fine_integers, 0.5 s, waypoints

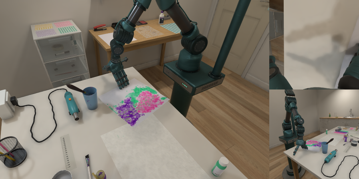R 532 -159 20, 6 -19 -98, -30 93 -20, 126, tips 0 -103 124, 35 103 128, 12 105 126, -12 103 128, -35 103 128. Camera 860 699 667, -39 -67 -63, -87 49 2
53249,-15867,2025,-4806,30547,-3132,12610,0,-10266,12438,3455,10296,12816,1151,10541,12635,-1151,10308,12792,-3455,10294,12808

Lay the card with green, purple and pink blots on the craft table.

51574,-22353,2016,-3016,30930,-3195,12610,0,-10353,12462,3455,10240,12867,1151,10598,12570,-1152,10330,12753,-3455,10235,12885
